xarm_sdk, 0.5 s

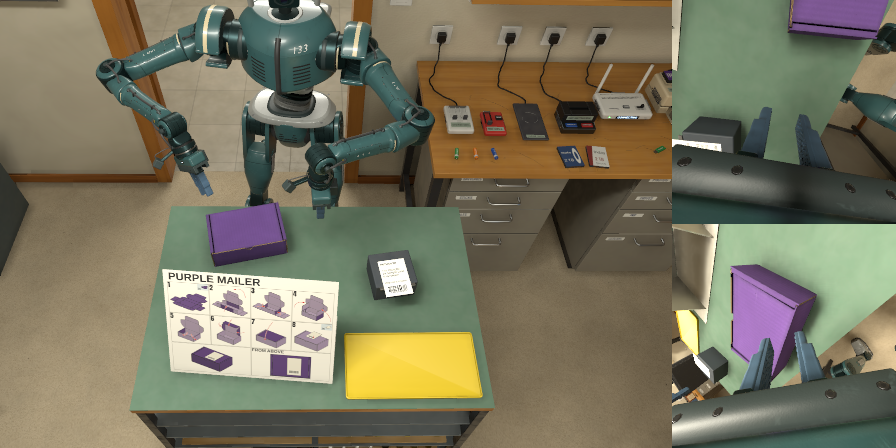R 448 -163 1023, 37 42 -83, -46 -69 -56, 26. L 495 184 1079, -3 -1 -100, -97 -26 3, 30. Base. Camera 1396 348 2269, -58 -8 -81, -16 99 2
right.set_servo_cartesian([447.7, -163.1, 1022.8, -145.9, -3.5, -36.0])
right.set_gripper_position(204)
left.set_servo_cartesian([495.3, 183.8, 1078.6, 178.0, -0.3, -75.1])
left.set_gripper_position(230)
base.move(0.0, 0.0, 0.0)

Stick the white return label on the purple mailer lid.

right.set_servo_cartesian([447.9, -162.6, 1023.5, -146.4, -3.8, -36.0])
left.set_servo_cartesian([495.1, 184.5, 1078.6, 178.1, -0.3, -75.1])
base.move(-3.3, 83.7, -5.2)
